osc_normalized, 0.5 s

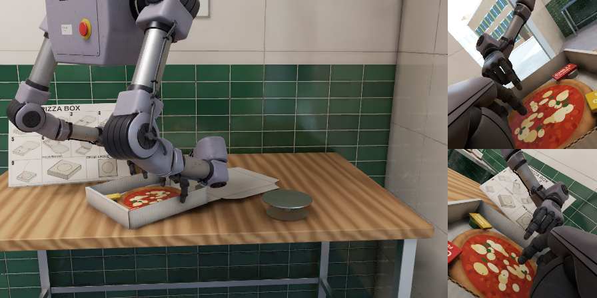R 149 -86 66, 4 33 -94, 12 94 33, 53, tips 15 -1 124, 24 90 126, 5 44 75, -11 40 66, -27 38 60. L 174 100 66, -3 -34 -94, 12 93 -34, 52, tips 15 1 124, 24 -90 126, 5 -43 74, -11 -40 66, -27 -38 59. Base. Camera -685 -1024 506, 73 64 -24, 66 -75 0

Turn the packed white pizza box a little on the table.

[-0.009, -0.003, -0.044, 0.000, 0.000, 0.000, 0.23, 0.006, 0.030, -0.006, 0.000, 0.000, 0.000, 0.000, 0.000, 0.000, 0.000, 0.000, 0.000, 0.000, 0.000, 0.000, 0.001, 0.001, -0.047, 0.000, 0.001, -0.009, 0.24, 0.004, -0.028, 0.000, 0.000, 0.000, 0.000, 0.000, 0.000, 0.000, 0.000, 0.000, 0.000, 0.000, 0.000, 0.000, 0.000, 0.000, 0.000]
